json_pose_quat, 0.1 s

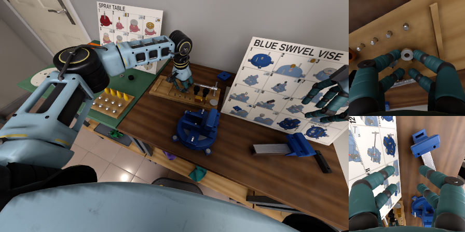R 400 -351 181, 0 0 -100, -98 22 0, 39, tips 19 -27 131, 19 27 131, -19 26 131, -19 -26 131. L 585 58 32, 13 -8 -99, 53 85 0, 17, tips 18 17 131, 19 -17 131, -19 -12 129, -19 10 129. Base. Camera 124 12 448, 55 11 -83, 19 -98 0
{"right": {"position": [0.400, -0.351, 0.181], "rotation": [0.001, -0.626, 0.779, 0.000], "gripper": 0.039, "thumb": [0.019, -0.027, 0.131], "index": [0.019, 0.027, 0.131], "middle": [-0.019, 0.026, 0.131], "ring": [-0.019, -0.026, 0.131]}, "left": {"position": [0.585, 0.058, 0.032], "rotation": [0.072, 0.277, 0.958, -0.022], "gripper": 0.017, "thumb": [0.018, 0.017, 0.131], "index": [0.019, -0.017, 0.131], "middle": [-0.019, -0.012, 0.129], "ring": [-0.019, 0.010, 0.129]}, "base": [0.000, 0.000, 0.000]}

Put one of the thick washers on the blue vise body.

{"left": {"position": [0.585, 0.058, 0.033], "gripper": 0.001, "thumb": [0.018, 0.009, 0.128], "index": [0.019, -0.003, 0.126], "middle": [-0.019, -0.005, 0.127], "ring": [-0.019, 0.002, 0.126]}}
